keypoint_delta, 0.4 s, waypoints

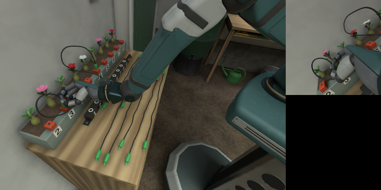R -252 369 305, -78 20 -59, -59 6 80, 0, tips 18 38 106, 20 51 108, 6 45 62. Base. Camera 1335, 4 72 69, 100 -6 0

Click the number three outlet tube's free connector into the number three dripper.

R499499500503500496496500505t500493500i499512500m500498510 B500500500
